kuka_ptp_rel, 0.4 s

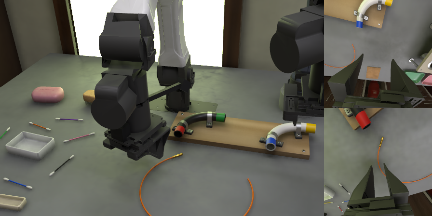R joints 0 8 114 59 89 20, 309 -282 42, -2 1 -100, 33 94 0, 30. L joints 48 29 65 88 90 49, 277 13 135, -2 4 -100, -1 100 4, 75. Camera 867 -70 493, -81 -28 -51, -30 95 -5

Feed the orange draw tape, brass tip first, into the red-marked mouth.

R: PTP_REL {A1 -0.06, A2 0.34, A3 0.78, A4 -1.00, A5 -0.02, A6 0.10}
R: GRIP(22.2)
